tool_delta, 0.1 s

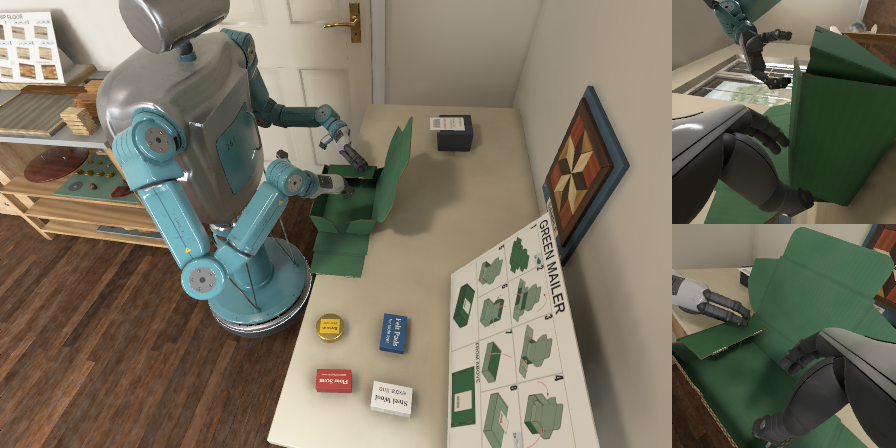R -86 696 727, -11 90 41, 98 4 19, 70, tips 15 5 124, 21 89 125, 4 90 125. L 16 743 907, 68 59 -44, 12 51 85, 60, tips 15 -9 124, 21 -84 125, 4 -84 125. Base. Camera 1561, -7 74 66, 100 10 0

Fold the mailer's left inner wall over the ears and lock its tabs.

R491510497486526503501t500499500i499501500m500500500 L501504502499500501485t500500500i501508500 B500500500
